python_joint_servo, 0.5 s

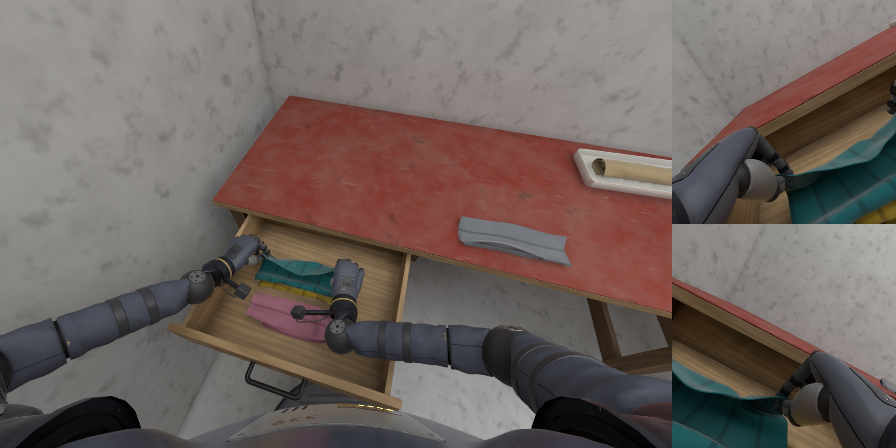R joints 25 16 -89 85 -49 -81 118, 469 -8 731, 62 7 -78, 77 -23 59, 0, tips 13 41 124, 17 51 126, 6 45 63, -10 43 56, -22 42 51. L joints 22 54 -67 96 -45 -16 113, 503 199 745, 33 -32 -89, -87 26 -42, 0, tips 11 -40 125, 18 -49 125, 6 -45 62, -10 -43 56, -22 -42 51. Torso joints 723. Base. Head 0 54. Camera 123 0 1425, 58 0 -81, 0 -100 0
right.servo_j([0.439, 0.275, -1.555, 1.491, -0.862, -1.413, 2.057])
right.gripper.move(0.000)
right.move_thumb(0.013, 0.041, 0.124)
right.move_index(0.017, 0.051, 0.126)
right.move_middle(0.006, 0.045, 0.063)
right.move_ring(-0.010, 0.043, 0.056)
right.move_little(-0.022, 0.042, 0.051)
left.servo_j([0.383, 0.939, -1.165, 1.673, -0.791, -0.273, 1.969])
left.gripper.move(0.000)
left.move_thumb(0.011, -0.040, 0.125)
left.move_index(0.018, -0.049, 0.125)
left.move_middle(0.006, -0.045, 0.062)
left.move_ring(-0.010, -0.043, 0.056)
left.move_little(-0.022, -0.042, 0.051)
torso.move(0.723)
base.move(0.000, 0.000, 0.000)
head.move(0.001, 0.948)

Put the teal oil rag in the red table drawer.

right.servo_j([0.397, 0.259, -1.584, 1.489, -0.908, -1.455, 2.074])
right.move_thumb(0.018, 0.068, 0.112)
right.move_index(0.022, 0.024, 0.112)
right.move_little(-0.021, 0.041, 0.051)
left.servo_j([0.032, 0.824, -0.776, 1.631, -1.476, -0.168, 2.394])
left.move_thumb(0.018, -0.068, 0.113)
left.move_index(0.022, -0.023, 0.111)
left.move_middle(0.006, -0.044, 0.063)
left.move_little(-0.021, -0.041, 0.051)
torso.move(0.724)
head.move(-0.001, 0.948)
